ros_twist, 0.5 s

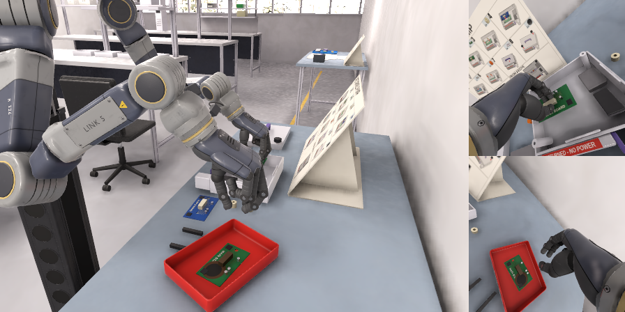R 480 -340 151, 0 0 -100, 100 0 0, 16, tips 15 32 125, 24 62 125, 6 62 125, -10 40 66, -22 39 59. L 510 46 56, 5 0 -100, -97 22 -5, 7, tips 15 -35 124, 24 -57 125, 6 -58 125, -10 -43 56, -22 -42 51. Base. Camera 504 -794 447, -6 91 -42, 100 7 1

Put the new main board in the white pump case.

right_twist: {linear: {x: 0.000, y: 0.000, z: 0.000}, angular: {x: 0.00, y: 0.00, z: 0.00}}
right_gripper: {position: 0.015}
right_thumb: {thumb_x: 0.000, thumb_y: 0.000, thumb_z: 0.000}
right_index: {index_x: 0.000, index_y: 0.000, index_z: 0.000}
right_middle: {middle_x: 0.000, middle_y: 0.000, middle_z: 0.000}
right_ring: {ring_x: 0.000, ring_y: 0.000, ring_z: 0.000}
right_little: {little_x: 0.000, little_y: 0.000, little_z: 0.000}
left_twist: {linear: {x: 0.000, y: 0.001, z: -0.042}, angular: {x: 0.00, y: 0.00, z: 0.00}}
left_gripper: {position: 0.000}
left_thumb: {thumb_x: 0.000, thumb_y: 0.000, thumb_z: 0.000}
left_index: {index_x: 0.000, index_y: 0.000, index_z: 0.000}
left_middle: {middle_x: 0.000, middle_y: 0.000, middle_z: 0.000}
left_ring: {ring_x: 0.000, ring_y: 0.000, ring_z: 0.000}
left_little: {little_x: 0.000, little_y: 0.000, little_z: 0.000}
cmd_vel: {linear: {x: 0.000, y: 0.000}, angular: {z: 0.000}}
